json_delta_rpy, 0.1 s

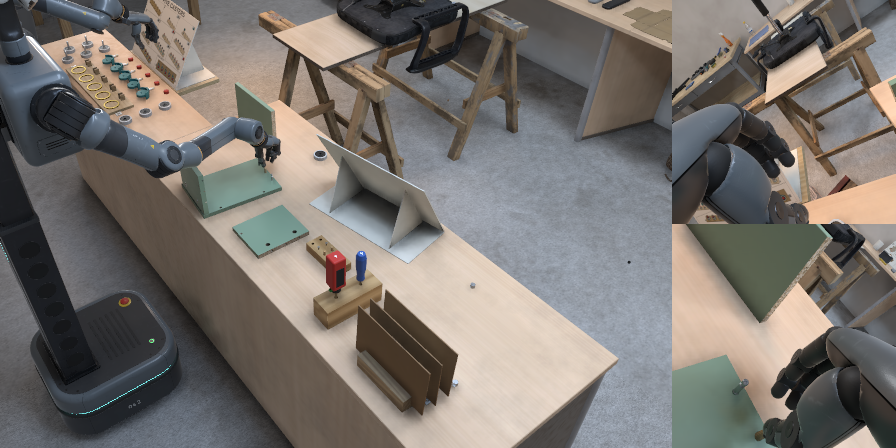R 701 -101 57, -1 0 -100, 92 40 -1, 19, tips 17 29 123, 25 65 124, 6 64 124, -13 40 67. L 555 422 339, 11 3 -99, -96 -26 -11, 36, tips 17 -21 124, 26 -73 125, 6 -73 124, -15 -74 121. Base. Camera -251 -1741 1466, 45 59 -67, 80 -61 1

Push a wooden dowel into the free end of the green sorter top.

{"right": {"position": {"x": 0.7, "y": 0.6, "z": -1.7}}}
